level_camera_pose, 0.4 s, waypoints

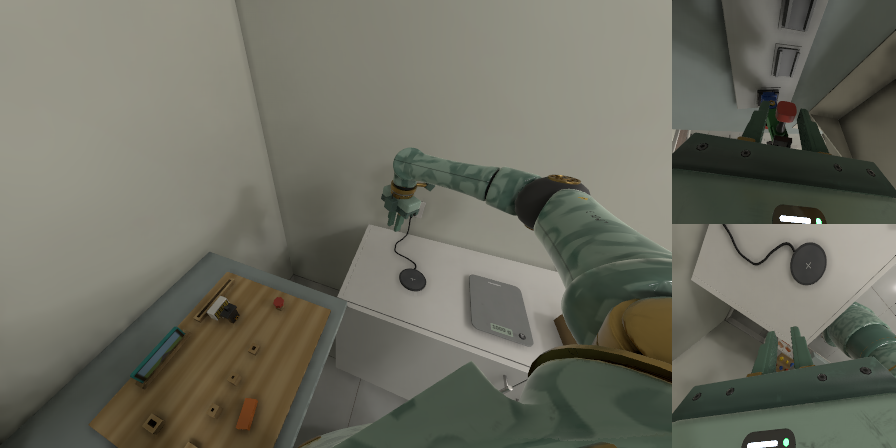R 185 477 530, -1 100 0, 49 1 -87, 20. L -635 566 -213, 34 88 -34, 93 -37 -1, 40. Base. Camera 1527, 0 67 75, 100 0 0
R546619382499600500549501413020 L341642197534588466593463499040 B500500500

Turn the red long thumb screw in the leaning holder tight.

L341641197517593469598481499040
